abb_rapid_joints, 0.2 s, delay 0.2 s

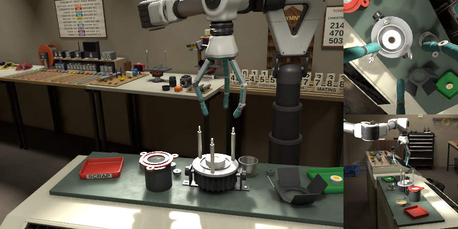R joints 77 60 -75 113 86 -96 -54, 532 -303 1086, -1 1 -100, -28 96 1, 80, tips 0 -46 199, 41 23 199, -40 23 199. Torso joints 497. Base. Camera 1385 -335 1364, -94 -12 -32, -11 99 -5
MoveAbsJ [77.0,59.8,-74.8,113.1,85.8,-96.1,-54.1], vmax, fine, tool0;
g_MoveTo 80.1;
Set_thumb [0.0,-46.2,199.1];
Set_index [40.5,23.2,199.0];
Set_middle [-40.3,23.2,199.0];
Set_torso [497.5];
Set_base [0.0,0.0,0.0];

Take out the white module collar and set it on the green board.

MoveAbsJ [68.4,58.6,-79.3,106.5,76.7,-85.4,-64.2], vmax, fine, tool0;
g_MoveTo 79.9;
Set_thumb [0.0,-46.1,199.1];
Set_index [40.2,23.0,199.0];
Set_middle [-40.5,23.3,199.0];
